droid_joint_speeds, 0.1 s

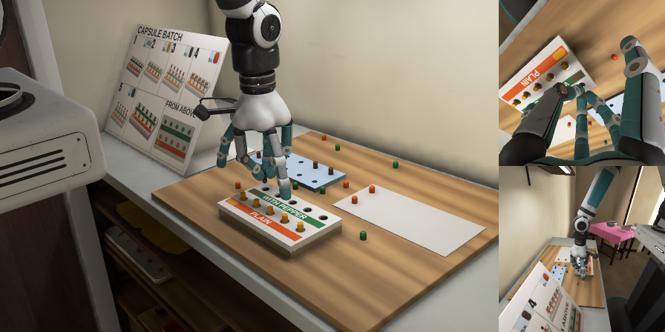R joints -6 35 121 1 24 5, 491 49 72, 0 0 -100, 100 1 0, 5, tips 0 -9 147, 89 -29 145, 7 9 146, -6 8 147, -90 -29 145. Torso joints 807. Base. Camera 2 -589 451, 53 74 -41, 79 -61 -8

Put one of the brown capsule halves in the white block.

[0.00, 0.13, -0.04, 0.00, -0.09, 0.00, 1.00, 0.000, 0.000, 0.000, 0.000, 0.000, 0.000, 0.000, 0.000, 0.000, 0.000, 0.000, 0.000, 0.000, 0.000, 0.000, 0.000, 0.000, 0.000, 0.00]
